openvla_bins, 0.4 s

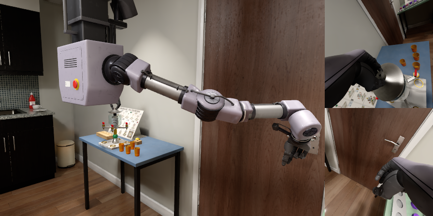R 503 217 840, -18 93 33, 67 -13 73, 19, tips 14 30 125, 22 64 125, 5 63 125, -11 40 66, -27 38 60. L -403 -1 1746, 0 99 11, -100 0 0, 16, tips 14 -30 124, 22 -63 125, 5 -60 125, -12 -43 56, -28 -40 51. Base. Camera 557, 1 -99 -13

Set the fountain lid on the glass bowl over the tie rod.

128 128 128 128 128 128 50 128 128 128 128 128 128 128 128 128 128 128 128 128 128 128 128 136 129 128 128 128 3 128 128 128 128 128 128 128 128 128 128 128 128 128 128 128 128 128 128
